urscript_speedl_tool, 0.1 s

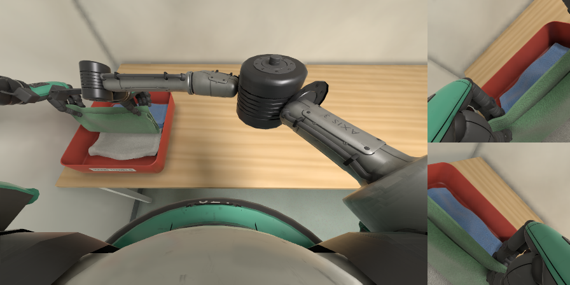R -268 383 352, 1 100 3, -18 -3 98, 2, tips 15 32 125, 21 49 125, 4 50 125, -13 47 121, -28 49 109. L -468 380 347, 0 100 5, -19 5 -98, 5, tips 16 -30 125, 21 -50 125, 4 -50 125, -12 -47 122, -28 -49 109. Base. Head 0 57. Camera 1354, 0 87 49, 100 0 0

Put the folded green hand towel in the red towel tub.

speedl(in_tool([0.007, -0.030, 0.094, 0.00, 0.00, 0.00]), a=5) # right
rq_move(255) # right
set_thumb([0.000, 0.000, 0.000]) # right
set_index([0.000, 0.000, 0.000]) # right
set_middle([0.000, 0.000, 0.000]) # right
set_ring([0.000, 0.000, 0.000]) # right
set_little([0.000, 0.000, 0.000]) # right
speedl(in_tool([0.004, 0.026, 0.088, 0.00, 0.00, 0.00]), a=5) # left
rq_move(255) # left
set_thumb([0.000, 0.000, 0.000]) # left
set_index([0.000, 0.000, 0.000]) # left
set_middle([0.000, 0.000, 0.000]) # left
set_ring([0.000, 0.000, 0.000]) # left
set_little([0.000, 0.000, 0.000]) # left
set_base([0.000, 0.000, 0.00])
set_head([0.00, 0.00])
